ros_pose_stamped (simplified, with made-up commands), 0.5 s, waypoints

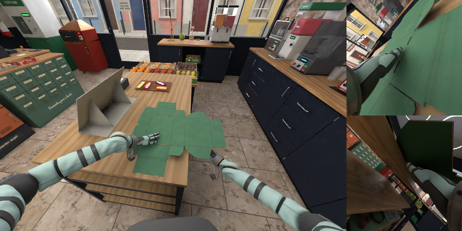R 499 -187 787, 62 41 -67, 56 38 74, 25, tips 47 87 63, 22 121 81, 4 128 86. L 507 115 830, 11 -12 -99, -66 74 -16, 30, tips 47 -87 62, 23 -124 77, 4 -134 79. Base. Camera 123 -5 1417, 74 -5 -67, -6 -100 1
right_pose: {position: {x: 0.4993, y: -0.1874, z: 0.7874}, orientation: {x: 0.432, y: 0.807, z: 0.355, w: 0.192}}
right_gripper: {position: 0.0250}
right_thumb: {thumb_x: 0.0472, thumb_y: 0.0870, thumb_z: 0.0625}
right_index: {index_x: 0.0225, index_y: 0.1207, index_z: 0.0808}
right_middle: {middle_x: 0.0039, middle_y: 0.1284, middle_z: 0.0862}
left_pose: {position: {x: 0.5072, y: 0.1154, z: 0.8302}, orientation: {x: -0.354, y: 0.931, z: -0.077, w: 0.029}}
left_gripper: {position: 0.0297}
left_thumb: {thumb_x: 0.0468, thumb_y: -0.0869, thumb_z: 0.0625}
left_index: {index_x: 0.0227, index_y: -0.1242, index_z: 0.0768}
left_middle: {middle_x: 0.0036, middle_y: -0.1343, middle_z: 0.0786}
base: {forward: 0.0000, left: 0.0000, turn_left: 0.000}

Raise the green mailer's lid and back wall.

right_pose: {position: {x: 0.4955, y: -0.1634, z: 0.8397}, orientation: {x: 0.448, y: 0.830, z: 0.292, w: 0.158}}
right_gripper: {position: 0.0254}
right_thumb: {thumb_x: 0.0470, thumb_y: 0.0870, thumb_z: 0.0626}
right_middle: {middle_x: 0.0039, middle_y: 0.1292, middle_z: 0.0853}
left_pose: {position: {x: 0.5067, y: 0.1157, z: 0.8257}, orientation: {x: -0.355, y: 0.933, z: -0.062, w: 0.023}}
left_gripper: {position: 0.0139}
left_thumb: {thumb_x: 0.0469, thumb_y: -0.0869, thumb_z: 0.0625}
left_index: {index_x: 0.0233, index_y: -0.1187, index_z: 0.0834}
left_middle: {middle_x: 0.0042, middle_y: -0.1239, middle_z: 0.0908}
base: {forward: 0.0002, left: 0.0001, turn_left: 0.000}
